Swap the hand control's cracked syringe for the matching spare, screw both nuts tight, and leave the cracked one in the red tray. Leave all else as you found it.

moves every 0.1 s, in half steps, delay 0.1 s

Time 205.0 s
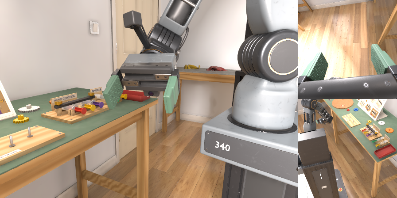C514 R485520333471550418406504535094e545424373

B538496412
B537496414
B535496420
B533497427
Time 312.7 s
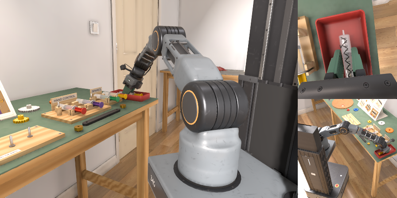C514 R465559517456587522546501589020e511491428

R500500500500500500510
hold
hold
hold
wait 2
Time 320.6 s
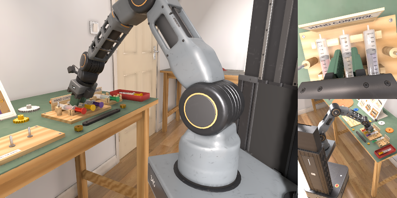C514 R422555450456587523546500589020e496465392

hold
hold
hold
hold
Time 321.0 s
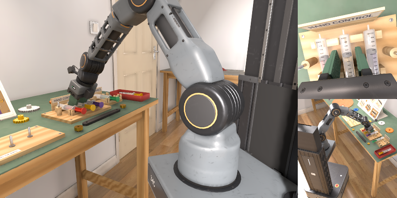C514 R422555450457587523546500589034e496465392

R500480500
R500458500500496500500
R501440498497480495500
R506438491496458491506
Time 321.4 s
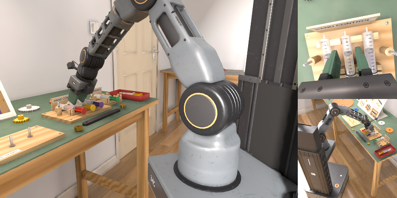C514 R422550450456587521544500590034e498463391

R525454469496430483500
R545476446498406477500
R559494433501396473500
R568502429505392474500
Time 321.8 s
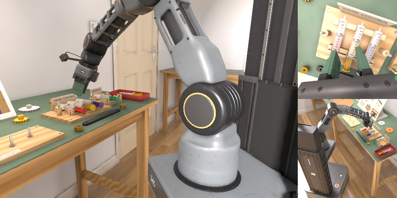C514 R428541442464593497489499599039e502461390

R570506427508394475500
R569510431512398478500
R558532445513414483500
R542556459511434488500
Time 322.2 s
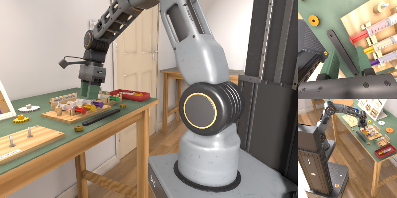C514 R443543428487598485424500565040e505458385

R522560477506464493500
R509548490503488497500
R502526499
R500508500500500500500
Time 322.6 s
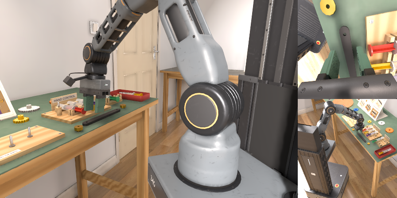C514 R447554424495599487411501546040e504458384

R500500500
hold
R499502502502500499500
R501514502512500495500
R501528504519502490500
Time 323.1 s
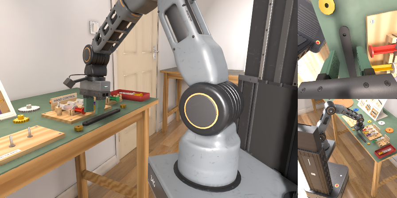C514 R447555424496599491411501546040e503458384

R499534502517502490500
R500534500510500494500
R500520500
R500506500502500501500
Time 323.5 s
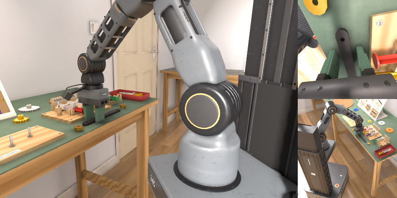C514 R447562424501600499411501546040e501459384

hold
R500500500500500500460
hold
hold
hold
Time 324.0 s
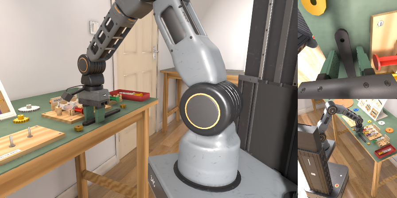C514 R447562424500600499411501546040e500460384

hold
hold
hold
hold
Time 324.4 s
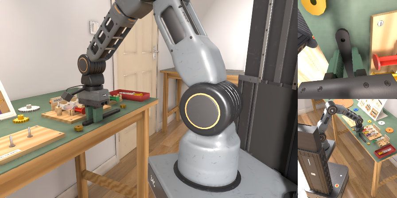C514 R447562424500600499411501546021e500460384

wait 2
R500482500
R500460500
R500434500
R493422502
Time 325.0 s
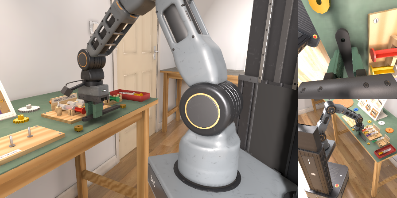C514 R447556424500600499411501546021e502458383

R469426517
R440442532
R416466544
R405486550
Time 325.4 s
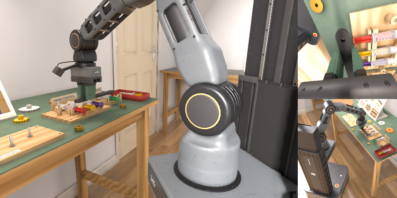C514 R438542429501600499411501546021e503458382

R402498551
R412504545
R441516530
R474528514
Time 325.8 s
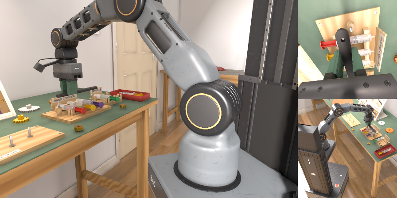C514 R419541439501600499411502546021e488470391

R493522504
hold
hold
hold
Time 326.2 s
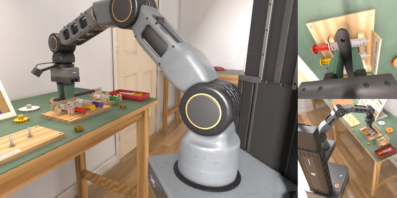C514 R417545440500600499411501546021e484473393

R500500500
R500504500
R500508500
R500512500501500498500
R498512499499500496500
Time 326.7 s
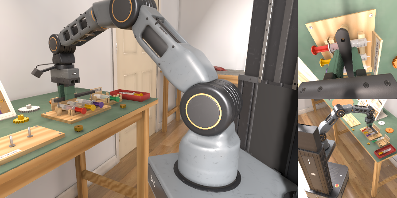C514 R417546440501600499411501546021e484474394

R498510499496500493500
R499510502496500493500
R499512502497500495500
R498512501
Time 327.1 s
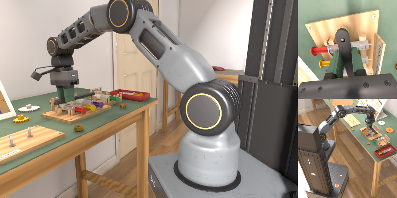C514 R417548440505600497411506546021e482476395

R498512501
R498510501
R498510501505500505500
R500508500507500512500
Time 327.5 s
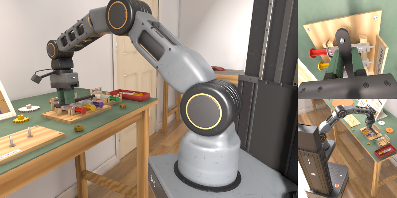C514 R417551440506600496411507546021e481478395

R500506500
hold
hold
R500502500500500500515
hold
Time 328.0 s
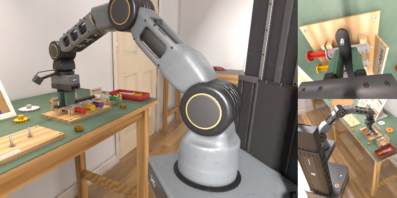C514 R417551440501600499411501546021e483475394

hold
hold
hold
hold
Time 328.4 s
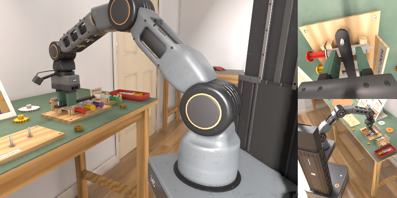C514 R417552440501600499411501546036e483475394

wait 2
R500478500500496500500
R505458503500488500505
R528450513500464500500
R553458528500440500500
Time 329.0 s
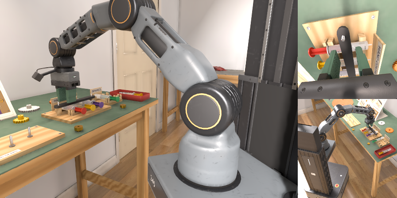C514 R417547440501600499409501542036e484474394

R582480544500426500500
R602500553500422500500
R609510557500422500500
R609512557501420498500
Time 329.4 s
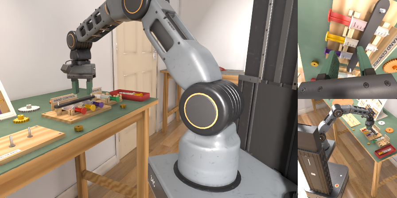C514 R436543450500600499401500486041e497466395

R611512560501420498500
R609514559501420498500
R595526549501422498500
R569538536500430500500
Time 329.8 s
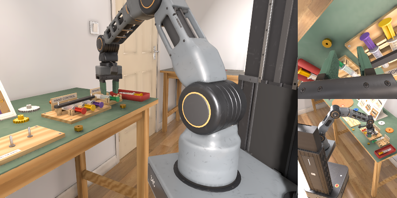C514 R457545461501600499421500439041e504464398

R540544523500446500500
R516540508501464498500
R504524501502482499500
R500508500502494501500
